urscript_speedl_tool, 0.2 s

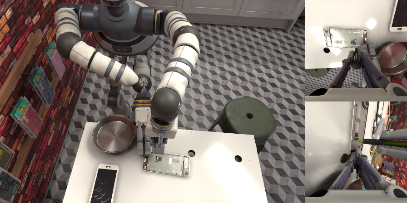R -15 722 314, 5 55 -83, 4 -83 -55, 0. L 30 657 308, -4 100 1, -99 -4 10, 10. Camera 745, 2 81 59, 100 -2 0

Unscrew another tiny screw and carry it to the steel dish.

speedl(in_tool([0.000, 0.000, 0.000, 0.00, 0.00, 0.00]), a=5) # right
rq_move(255) # right
speedl(in_tool([0.000, 0.000, 0.000, 0.00, 0.00, 0.00]), a=5) # left
rq_move(254) # left
